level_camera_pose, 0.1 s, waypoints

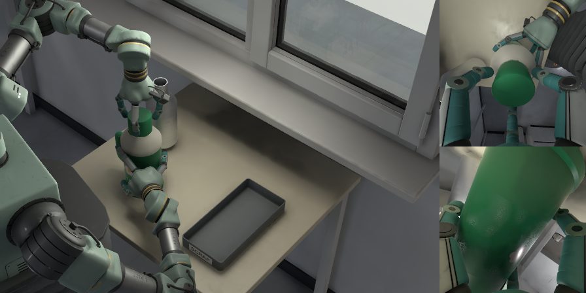R -207 1413 1412, -40 18 90, -92 0 -40, 138, tips 0 -91 141, 61 36 146, -60 35 146. L -185 1257 1419, 0 100 0, -6 0 -100, 75, tips 0 45 147, 40 -23 147, -40 -23 147. Base. Camera 1509, 2 69 72, 100 -3 0
R448853603460518590408500460138t500500500i500500500m500500500 L454814605500600500494500400075t500500500i500500500m500500500 B500500500

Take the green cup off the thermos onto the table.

R448853603461518590408500460136i502500500m505497500 L454815605499600500495500400066t500495500i495503500m503503500
